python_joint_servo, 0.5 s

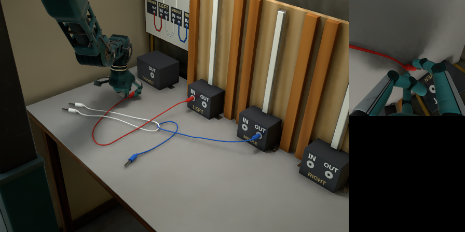R joints -39 27 51 3 -89 14, 466 291 835, 44 20 -87, 80 35 49, 34, tips 0 30 106, 20 12 152, -20 12 152. Torso joints 814. Base. Camera -310 -824 1638, 56 61 -56, 74 -67 1
arm.servo_j([-0.673, 0.468, 0.894, 0.050, -1.546, 0.251])
arm.gripper.move(0.034)
arm.move_thumb(0.000, 0.030, 0.106)
arm.move_index(0.020, 0.012, 0.152)
arm.move_middle(-0.020, 0.012, 0.152)
torso.move(0.814)
base.move(0.000, 0.000, 0.000)

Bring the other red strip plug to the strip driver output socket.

arm.servo_j([-0.672, 0.472, 0.877, 0.050, -1.533, 0.250])
arm.gripper.move(0.031)
arm.move_index(0.016, 0.009, 0.153)
arm.move_middle(-0.016, 0.009, 0.153)
